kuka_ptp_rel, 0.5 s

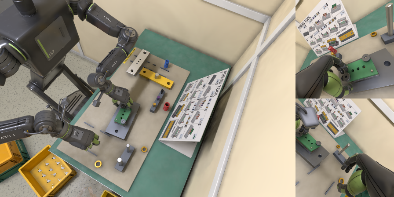R joints 107 77 -112 124 67 -54 41, 441 -286 165, -1 0 -100, 97 25 -1, 37, tips 15 20 125, 24 73 126, 6 72 125, -10 40 66, -21 39 60. L joints 72 6 -88 98 37 -104 106, 461 -43 89, 0 0 -100, -94 -34 0, 37, tips 16 -20 125, 24 -72 125, 6 -73 126, -10 -41 66, -21 -39 60. Torso joints 469. Base. Camera 719 -380 972, -16 44 -88, 89 46 7

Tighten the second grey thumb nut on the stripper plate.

L: GRIP(19.7)
L: SET_thumb({thumb_x -0.5, thumb_y -9.1, thumb_z 0.0})
L: SET_index({index_x 0.0, index_y 7.7, index_z 0.7})
L: SET_middle({middle_x 0.0, middle_y 11.2, middle_z 0.0})
